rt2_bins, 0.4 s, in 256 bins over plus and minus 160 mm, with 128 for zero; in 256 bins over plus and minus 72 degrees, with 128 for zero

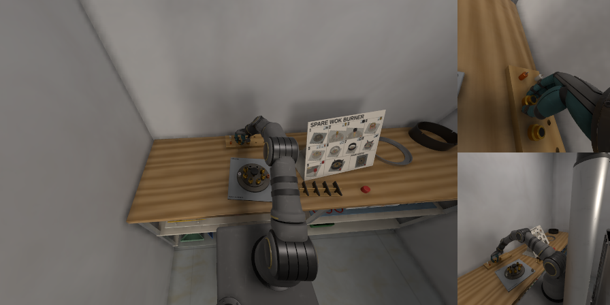R 656 38 32, 0 0 -100, 74 67 0, 17, tips 13 24 105, 20 54 106, 5 53 105. Base. Camera 17 153 694, 65 -5 -76, -7 -100 0

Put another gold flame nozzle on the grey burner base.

0 118 124 158 128 128 135 253 129 134 126 127 125 126 127 124 127 128 128 128
